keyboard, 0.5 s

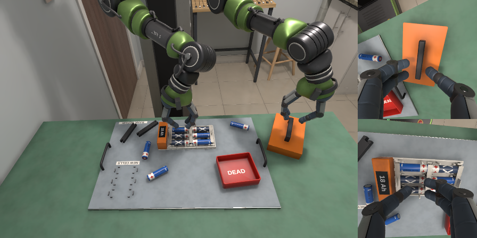R -23 495 486, 7 100 0, 99 -7 13, 21, tips 0 -18 145, 12 20 146, -12 19 146. L 333 475 477, -13 99 6, 89 15 -44, 27, tips 0 23 146, 12 -22 146, -12 -22 146. Base. Camera 574, -4 70 72, 100 6 0

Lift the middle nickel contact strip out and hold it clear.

R> d20 f5 s2 e6 l1 x5 index 0 -2 0 middle 0 -2 0
